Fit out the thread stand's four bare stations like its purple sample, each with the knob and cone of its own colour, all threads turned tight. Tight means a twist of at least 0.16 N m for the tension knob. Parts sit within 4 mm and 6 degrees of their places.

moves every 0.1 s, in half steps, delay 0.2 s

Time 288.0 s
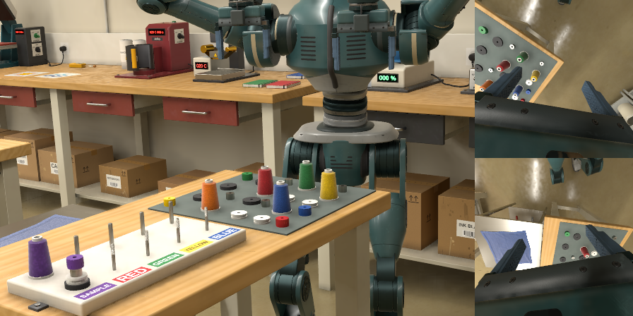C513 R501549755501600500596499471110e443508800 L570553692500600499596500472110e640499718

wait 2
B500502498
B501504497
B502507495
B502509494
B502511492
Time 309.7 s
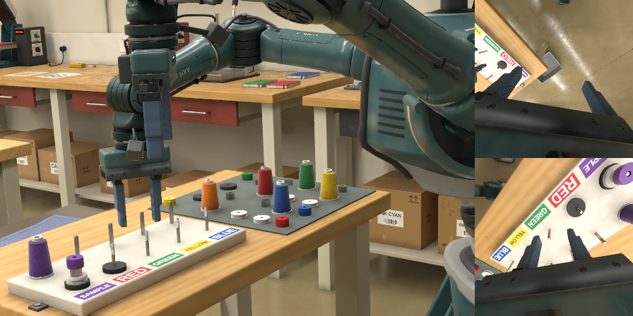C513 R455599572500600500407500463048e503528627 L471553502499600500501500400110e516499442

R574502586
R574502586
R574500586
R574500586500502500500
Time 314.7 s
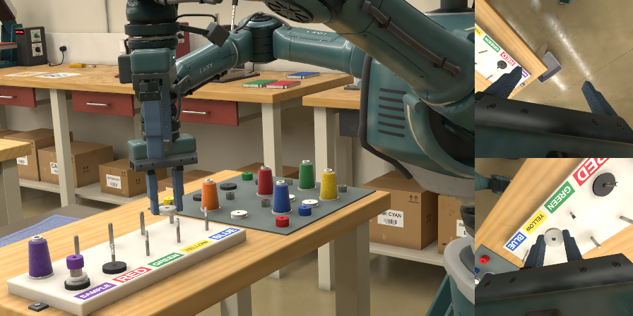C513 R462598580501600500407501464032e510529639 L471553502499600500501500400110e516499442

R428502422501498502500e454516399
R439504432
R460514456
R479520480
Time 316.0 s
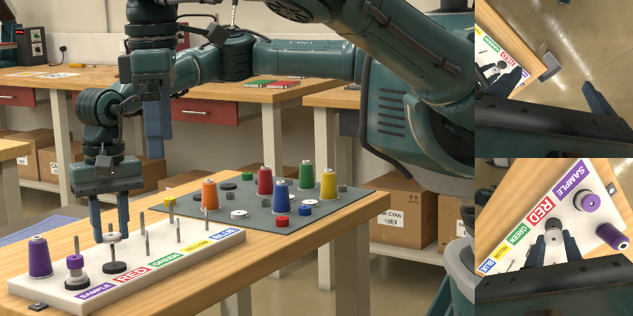C513 R443602559500600500407500463032e496534609 L471553502499600500501500400110e516499442

R500508500
R500506500
hold
hold
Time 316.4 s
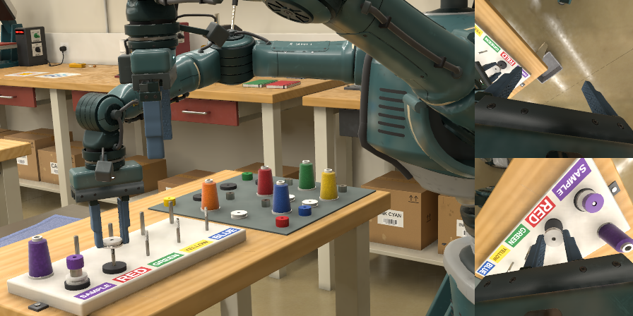C513 R443604559500600500407500464032e496535609 L471553502499600500501500400110e516499442

hold
R500510500
R500522500
R500532500
R500532500
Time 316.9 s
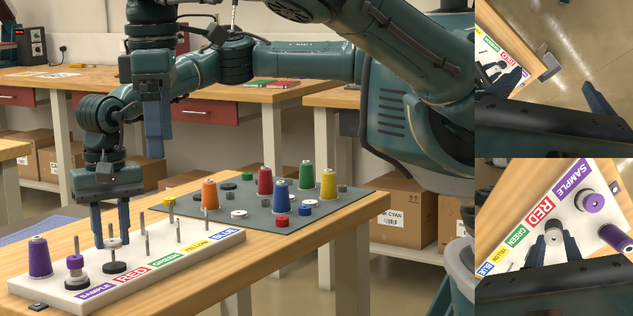C513 R443605559500600500407500464032e496536609 L471553502499600500501500400110e516499442

R500528500
R500520500
R500512500
R500504500500500500511
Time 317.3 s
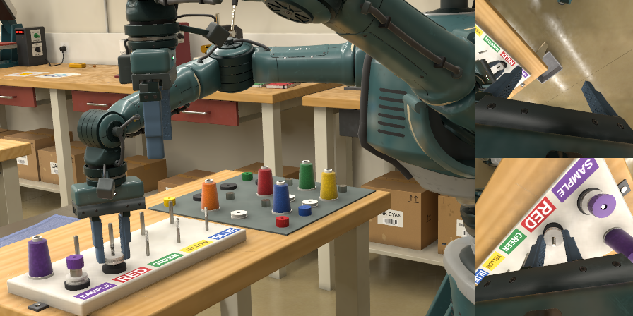C513 R443611559500600500407500464031e496539609 L471553502499600500501500400110e516499442

hold
hold
hold
R500500500
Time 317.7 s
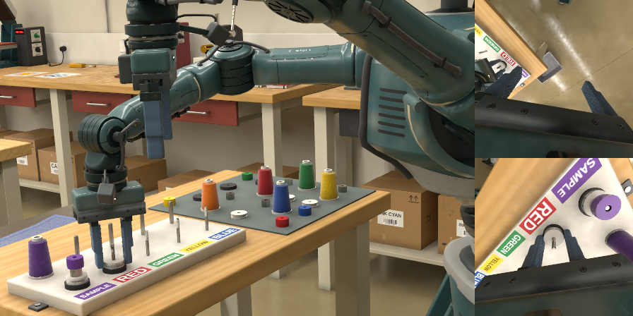C513 R443613559500600500407500464041e495540608 L471553502499600500501500400110e516499442

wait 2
R500482500
R502460503
R512434516
R526428536500500500497
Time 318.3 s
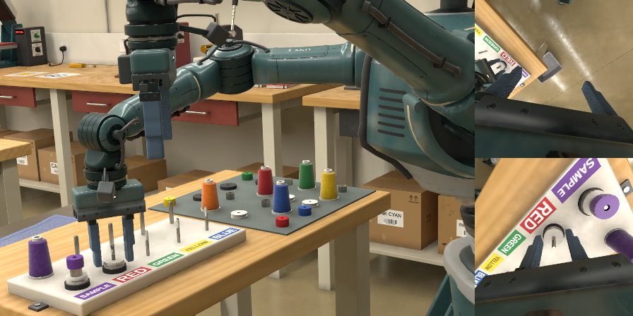C513 R443611559500600500407500464042e496539609 L471553502499600500501500400110e516499442

R542446563
R555478584
R562498593e549482599
R564502597499500498497
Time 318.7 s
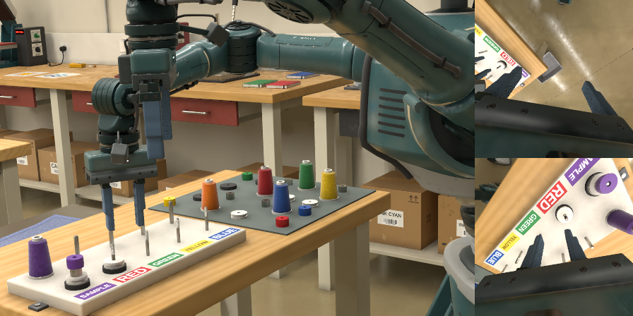C513 R449599568499600500407499464039e499532619 L471553502499600500501500400110e516499442

R566500596
R565500598
R564502597
R564502597502500499496
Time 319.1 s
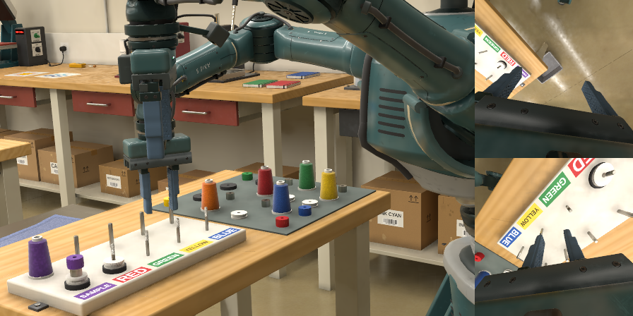C513 R463599588500600499407499463036e511529640 L471553502499600500501500400110e516499442

R564500597
R564500597501502497500
R563500595
R563500595500502500496
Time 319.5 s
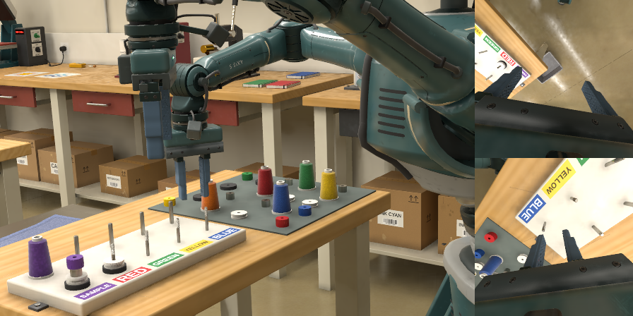C513 R476599608500600500407500464032e528531656 L471553502499600500501500400110e516499442

R563500595
R564500597
R563500598
R563500598
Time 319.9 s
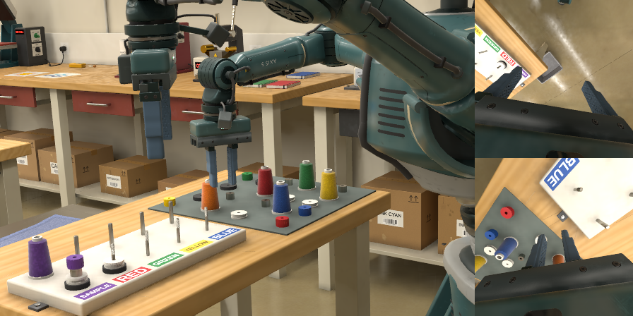C513 R490599628500600499406499465028e550536667 L471553502499600500501500400110e516499442

R562504596
R561510591e590532495
R552534576e570528493
R536556557e547520493
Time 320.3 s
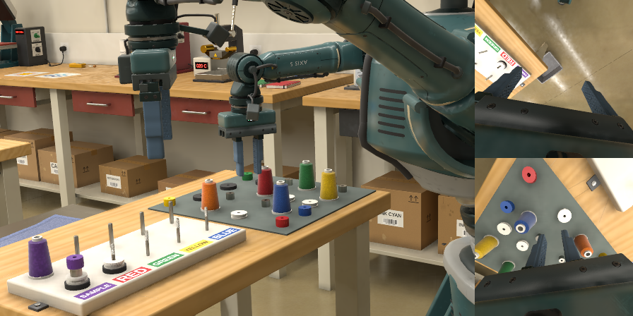C513 R503600648500600499406499465028e573542670 L471553502499600500501500400110e516499442

R519556533
R507538512
R501518502
hold
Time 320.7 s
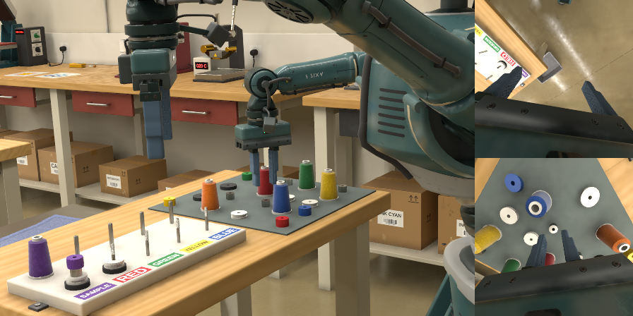C513 R510609658500600499407500464028e584546669 L471553502499600500501500400110e516499442

hold
hold
R500512500
R500526500
R500536500
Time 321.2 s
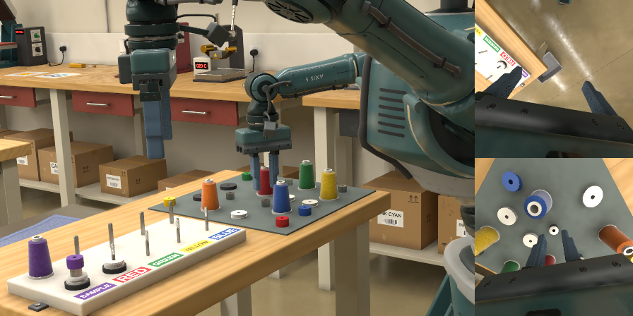C513 R510611658500600499406500465028e584546669 L471553502499600500501500400110e516499442

R500536500
R500530500
R500522500
R500512500
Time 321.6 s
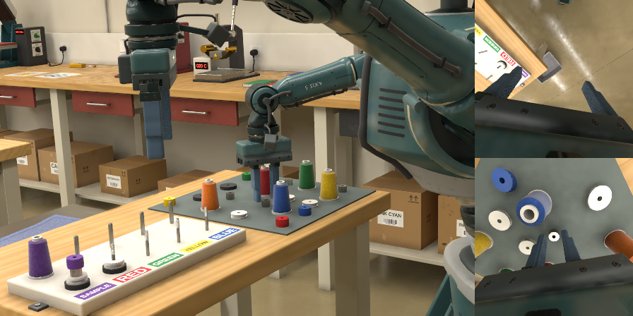C513 R510618658500600499406500465028e582545669 L471553502499600500501500400110e516499442

R500506500
hold
hold
R500500500500500500472
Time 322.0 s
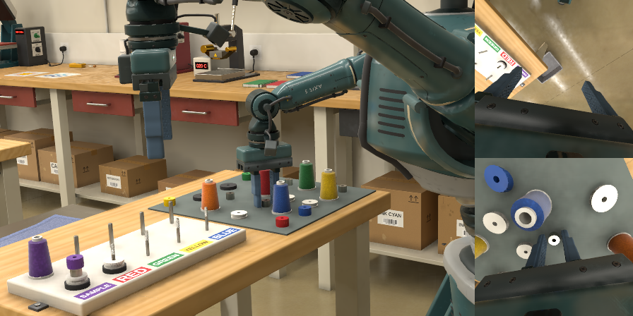C513 R510620658500600499406500465028e581545669 L471553502499600500501500400110e516499442

hold
hold
hold
hold
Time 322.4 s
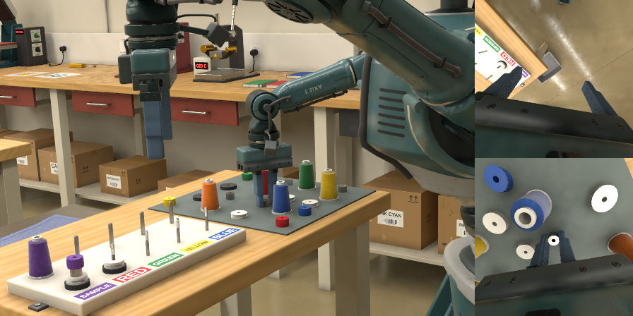C513 R510620658500600500406500465017e581545669 L471553502499600500501500400110e516499442

hold
R500480500
R499458498
R496426493
R490406483e497504499
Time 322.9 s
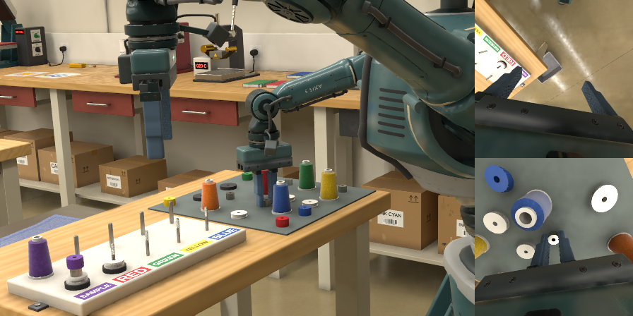C513 R510619658500600499406500465017e582545669 L471553502499600500501500400110e516499442

R473414458e470498504
R456440433
R443472415
R437490405
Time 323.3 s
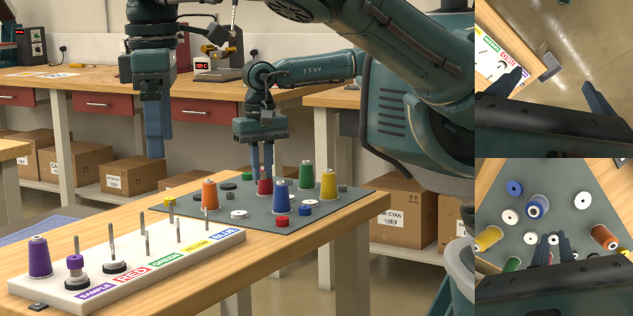C513 R508602654500600499406499465017e581545669 L471553502499600500501500400110e516499442

R436500403
R436500403
R436500403e390462472
R437502402
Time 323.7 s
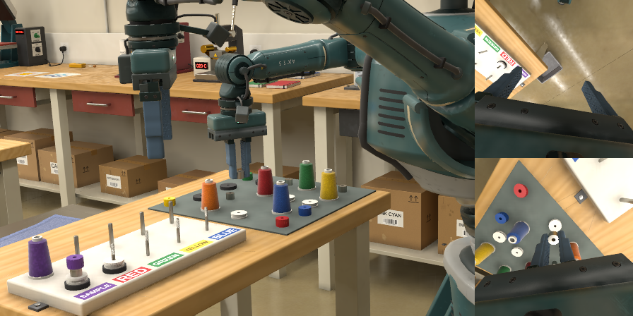C513 R495599636501600500406501465017e561539669 L471553502499600500501500400110e516499442

R435500406500498500500
R436500403
R436500403
R436500403
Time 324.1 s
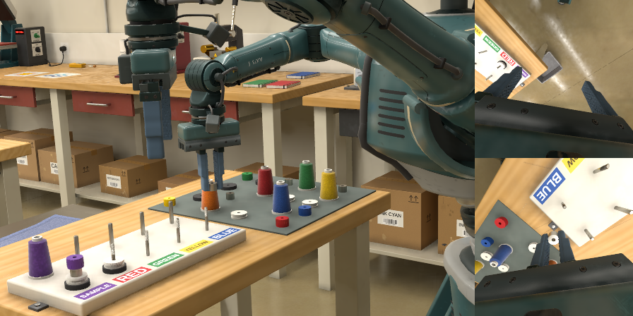C513 R481599616501600500407501464017e538532662 L471553502499600500501500400110e516499442

R436500403
R437500405
R437498405e426494414
R437498405499498503500e435492411
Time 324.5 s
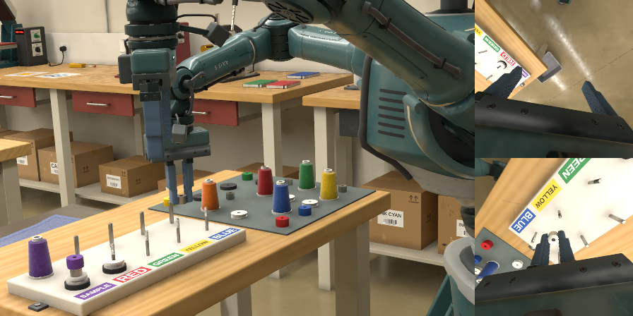C513 R467599595501600500407501464017e518530648 L471553502499600500501500400110e516499442

R434500404
R435502406
R440500410500500500500
R450504423
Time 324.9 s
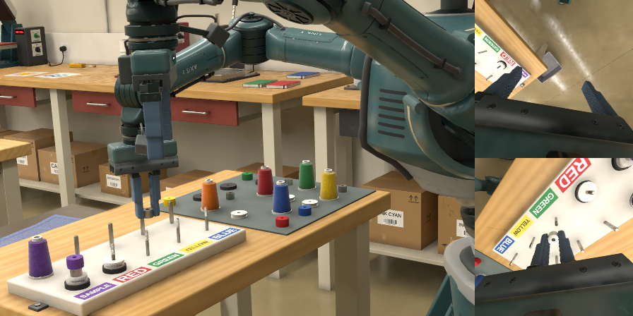C513 R454599575500600500407500463017e504529629 L471554502499600500501500400110e516500442

R466512450
R481520476
R494516494
hold
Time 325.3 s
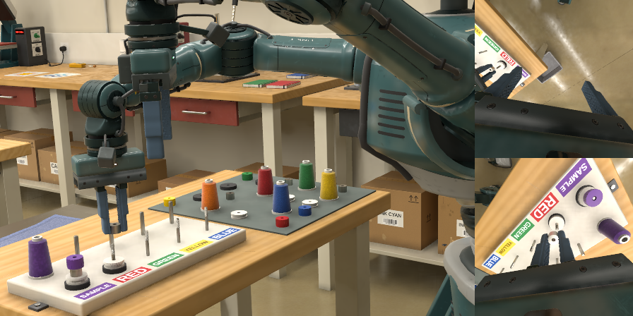C513 R443599559501600500407501463017e496532610 L471553502499600500501500400110e516499442

R498500501
hold
hold
R501504502
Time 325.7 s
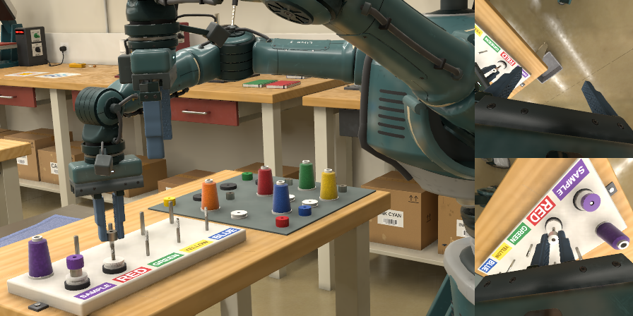C513 R442602559500600500407500463017e496534609 L471553502499600500501500400110e516500442

R501508502
R501510502
R500510500
R500510500
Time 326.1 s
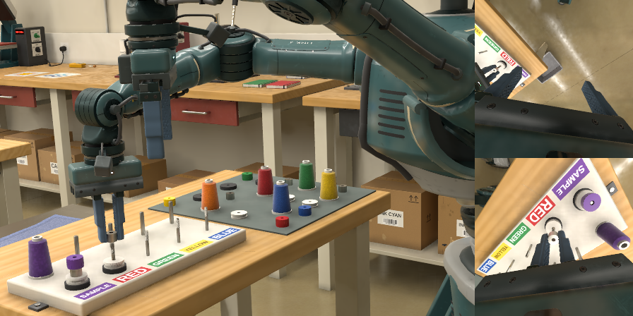C513 R442602559500600500407500463017e496534609 L471553502499600500501500400110e516500442

R502510499
hold
R500502500
hold
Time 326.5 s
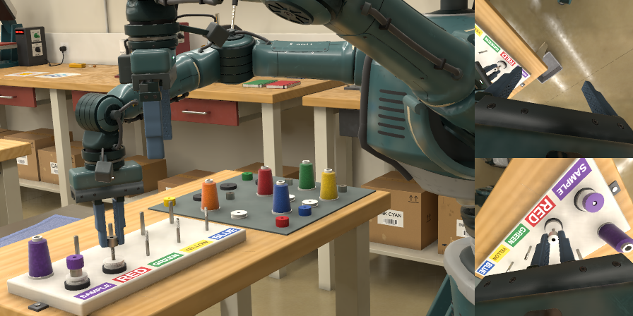C513 R443605559500600500407500463017e496535609 L471553502499600500501500400110e516500442

hold
R500510500
R500520500
R500528500
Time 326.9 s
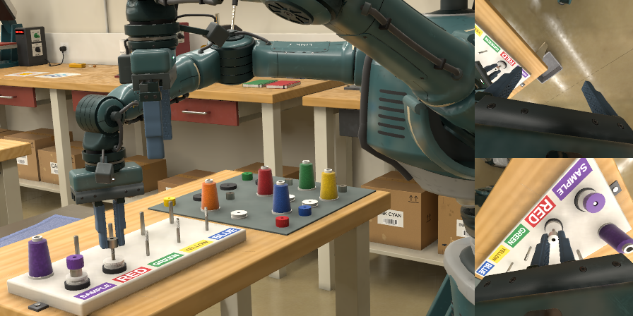C513 R443605559500600500407500463017e496535609 L471553502499600500501500400110e516500442

R500526500
R500518500
R500508500500500500510
hold
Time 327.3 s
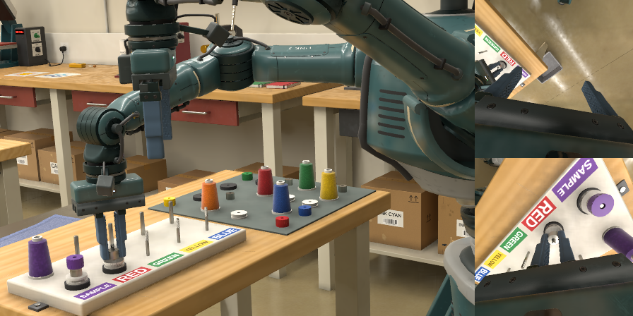C513 R443610559500600500407501463017e496538609 L471553502499600500501500400110e516500442

hold
hold
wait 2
R500482500
R504464502500498500500
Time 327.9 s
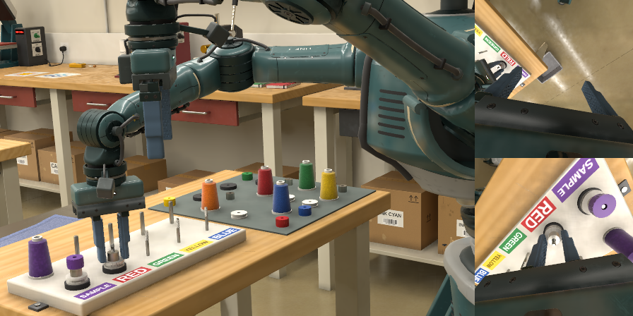C513 R443611559500600500407501463027e496538608 L471553502499600500501500400110e516500442

R515444514498492501500
R534442529500484500500
R556458551500478500500
R574484565500476500503
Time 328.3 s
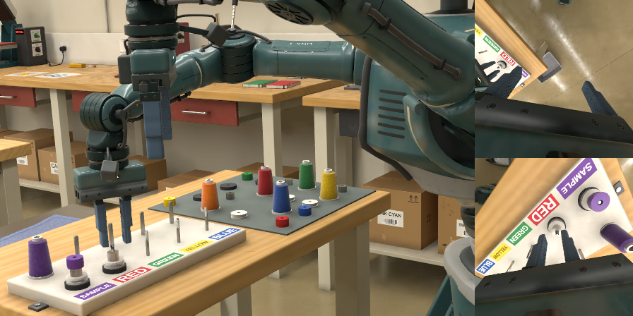C513 R445602561500600500408500460027e496535611 L471553502499600500501500400110e516500442

R583498574500474500500e549480599
R586502574500474500504
R586500574501474497500
R587502576501474497500
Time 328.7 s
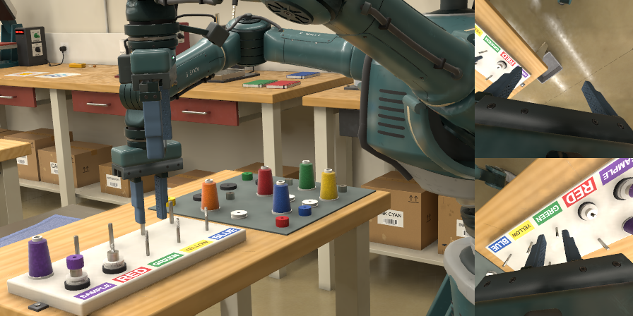C513 R460599574499600500417499444031e504529629 L471553502499600500501500400110e516499442

R584502575499474498500
R587502576500474500500
R587500576502474499500
R586500574502476499504
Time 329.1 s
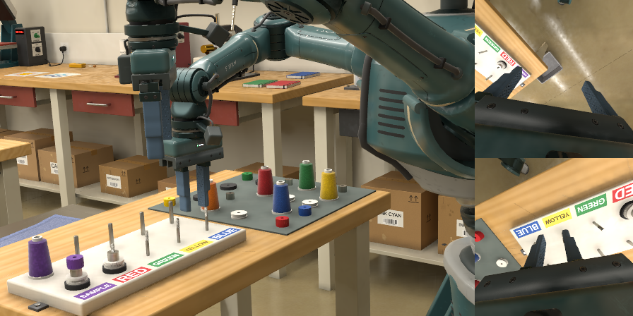C513 R478599589499600499429499430031e518529648 L471553502499600500501500400110e516499442

R584502575501476497500
R584502575499474498500
R584504575500474500500
R582512572502474499500
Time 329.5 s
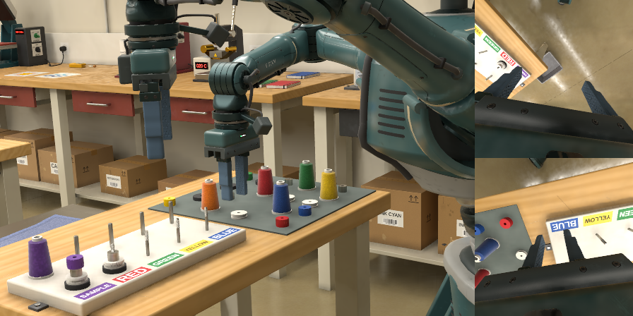C513 R496599605500600499443499418035e538533662 L471553502499600500501500400110e516499442

R574534565502476499500
R563554555502478499500
R541552538502484499500
R521536520500490500500
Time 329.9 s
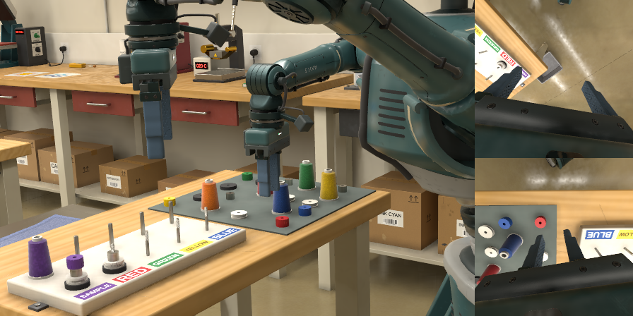C513 R512604619500600499459499409035e565540670 L471553502499600500501500400110e516499442

R507518508
R501506502500498500500
hold
hold
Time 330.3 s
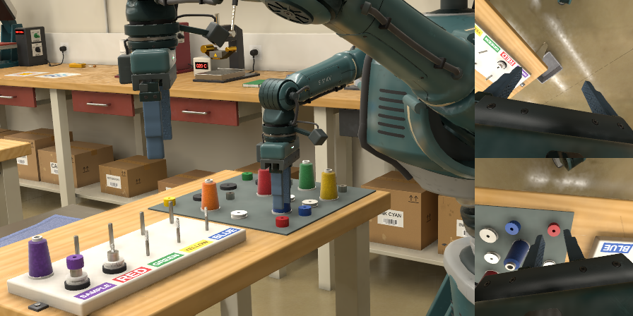C513 R517610623500600499465499406035e574543670 L471553502499600500501500400110e516499442

R499512498
R499524498
R498534501
R498536501
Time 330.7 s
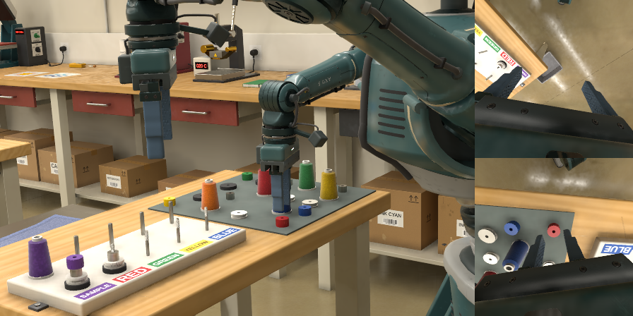C513 R517612623500600499465499406035e574543670 L471553502499600500501500400110e516499442

R500532500
R500522500
R500512500
R500506500
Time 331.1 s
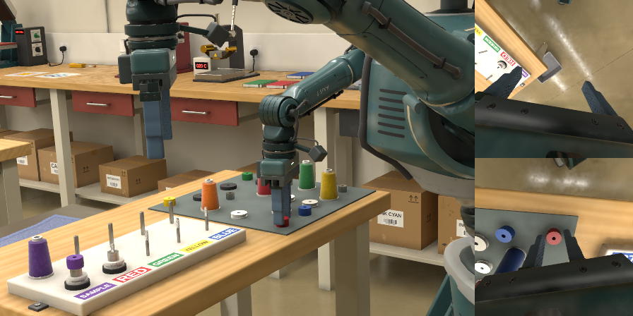C513 R516619623500600500465500406035e571543670 L471553502499600500501500400110e516499442

hold
hold
R500500500501500497465
hold
R499500498500500500500
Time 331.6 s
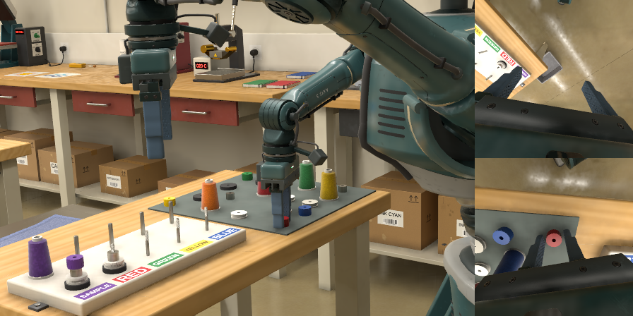C513 R516620623500600500465500406035e571543670 L471553502499600500501500400110e516499442

hold
hold
hold
hold
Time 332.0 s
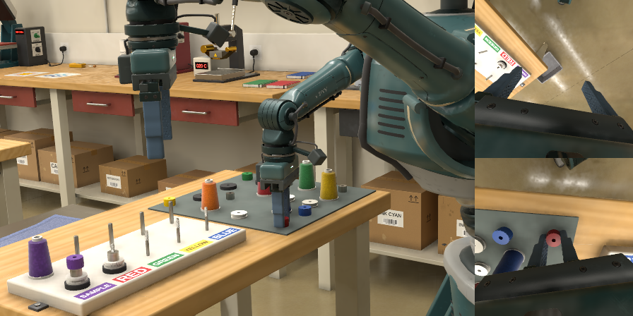C513 R516620623500600500465500406023e570543670 L471553502499600500501500400110e516499442

hold
R501482502
R500458500
R490426492500494500500
R477408481500488500500
R456418461502482499500
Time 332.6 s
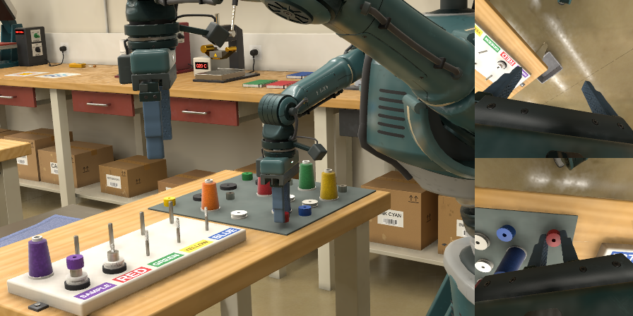C513 R516614623500600500465500406023e572542670 L471553502499600500501500400110e516499442

R436440443502476499500e392464487
R421468430500474500500e372452476
R416488425498472501500
R414500421500472500500
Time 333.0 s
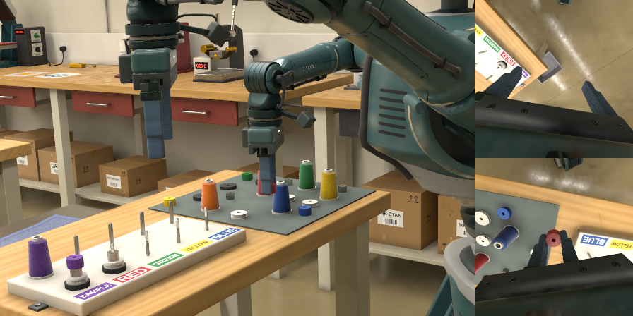C513 R508600616501600500477500403023e560539669 L471553502499600500501500400110e516499442

R414502421500474500500
R412502422498474501500
R413500424498474501500e403484427
R412500422498472501500e413484424
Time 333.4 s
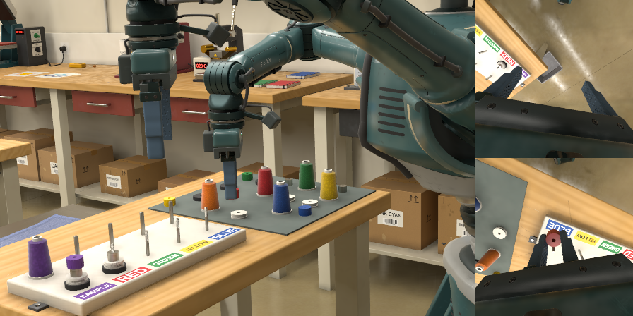C513 R490598600501600501496501400023e533531659 L471553502499600500501500400110e516499442

R412500422499472503500
R413500424499474503500
R413500424501474502500
R412500422500474500500
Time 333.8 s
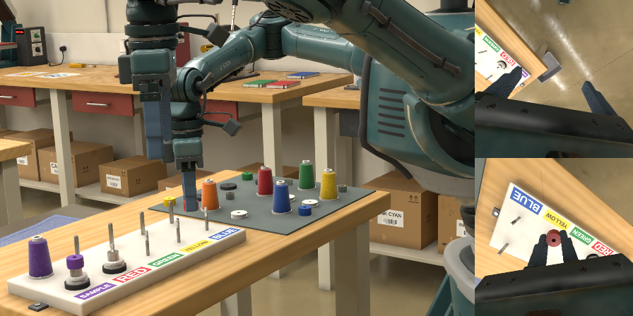C513 R472598584501600500516500401023e514528643 L471553502499600500501500400110e516499442

R411500425500472500500
R417502431499472503500
R429504440499474503500
R453512460499482503500
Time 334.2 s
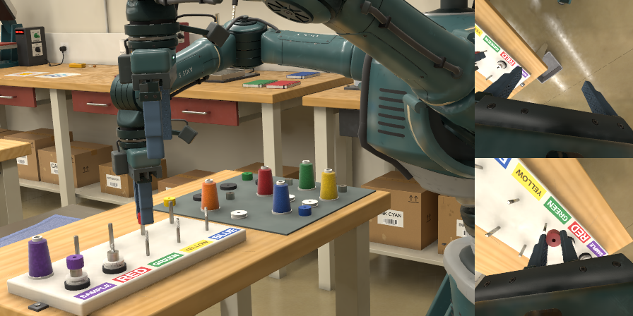C513 R453598567501600500534500406023e501530623 L471553502499600500501500400110e516499442

R475522482501490502500
R489518497501494502500
R497508502500498500500
hold
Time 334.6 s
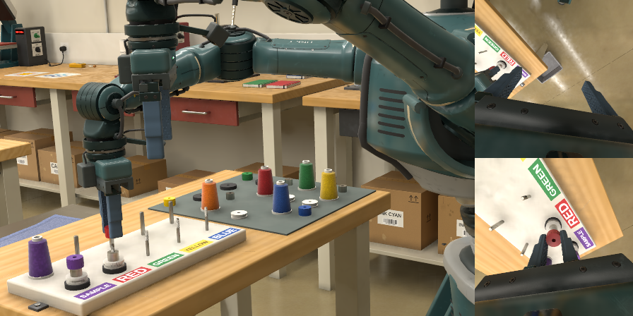C513 R443600558500600500547500412023e496534610 L471553502499600500501500400110e516499442

hold
R501502502
R501506502
R500510500
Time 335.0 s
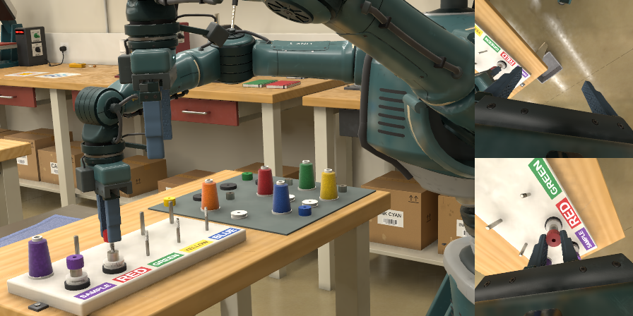C513 R442601558500600500548500412023e496535609 L471553502499600500501500400110e516499442

R500510500
R500510500
R500508500
R500506500
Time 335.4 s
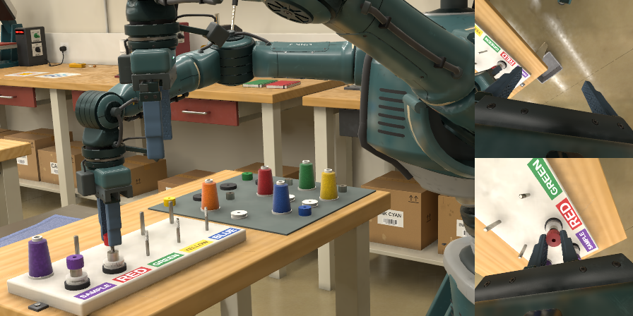C513 R443603558500600500548500412023e496536609 L471553502499600500501500400110e516499442

hold
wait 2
R500504500
R500508500
R500508500
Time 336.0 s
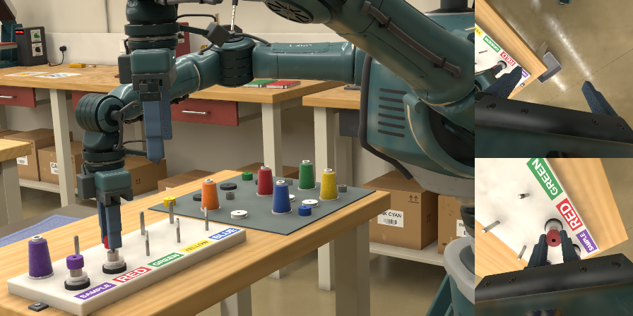C513 R442604558500600500548500412023e496536609 L471553502499600500501500400110e516499442

R500506500500504500500
R500504500500526500500
R500504500500554500500
R500504500500586500500e501490497
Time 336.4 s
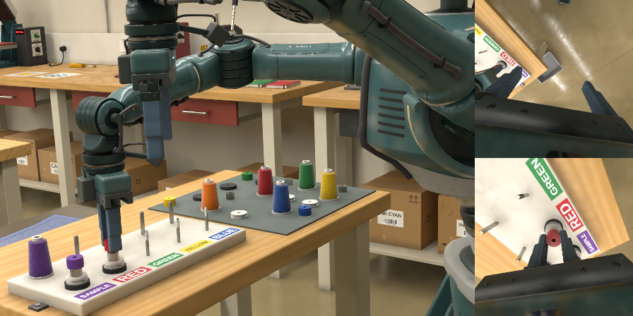C513 R442605558500600500547500412023e496537609 L471553502499600500501500400110e516499442

R501504502500608500500
R501504502500620500500
R501504502500622500500
R501504502500622500500
